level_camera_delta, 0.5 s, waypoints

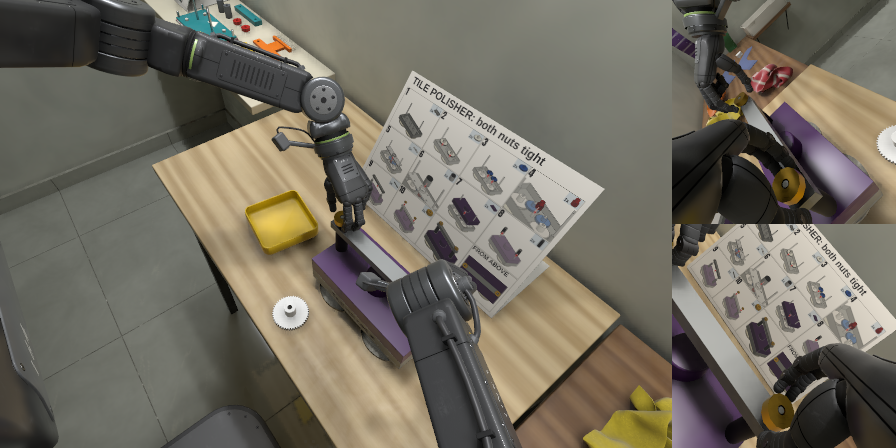R 146 554 287, 2 100 1, 57 -2 82, 36, tips 12 16 104, 20 64 105, 5 64 105, -8 34 55, -18 34 49. L 11 555 455, -5 100 0, -55 -2 84, 36, tips 12 -15 104, 20 -63 106, 6 -64 105, -8 -34 54, -19 -33 48. Base. Camera 724, 0 79 62, 100 0 0

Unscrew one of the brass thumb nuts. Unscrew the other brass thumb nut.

R502498500503561499501t499500500i500500500m500501501r500500500l500500501 L502498497495559497501t500500500i500500500m500499500r500500501l500501500 B500500500
